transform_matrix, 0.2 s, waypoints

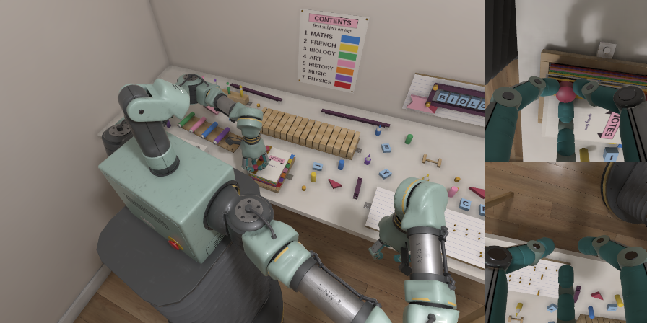R 236 -488 214, -1 0 -100, 11 99 0, 30, tips 0 -23 146, 20 12 147, -20 11 146. L 367 26 71, 0 0 -100, 68 74 0, 18, tips 0 17 146, 15 -9 147, -14 -8 147. Base. Camera -193 -453 996, 46 44 -77, 59 -80 -10
right matrix: -0.994 0.112 -0.007 0.236 0.112 0.994 0.001 -0.488 0.007 0.001 -1.000 0.214; gripper: 0.030; thumb: 0.000 -0.023 0.146; index: 0.020 0.012 0.147; middle: -0.020 0.011 0.146
left matrix: -0.737 0.676 -0.003 0.367 0.676 0.737 -0.001 0.026 0.002 -0.002 -1.000 0.071; gripper: 0.018; thumb: 0.000 0.017 0.146; index: 0.015 -0.009 0.147; middle: -0.014 -0.008 0.147
base: 0.000 0.000 0.000

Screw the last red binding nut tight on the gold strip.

left matrix: -0.422 0.906 -0.004 0.367 0.906 0.422 0.001 0.025 0.003 -0.003 -1.000 0.071; gripper: 0.003; thumb: 0.000 0.012 0.144; index: 0.009 -0.005 0.144; middle: -0.008 -0.006 0.144
